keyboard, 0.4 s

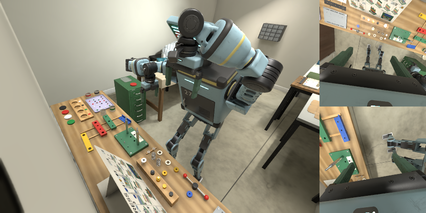R -43 544 875, -1 100 1, 73 0 68, 110. L 88 254 482, 0 100 0, -70 0 71, 110. Base. Camera 761, 3 58 82, 100 -5 0

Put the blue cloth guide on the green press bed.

B 47 -65 1.0
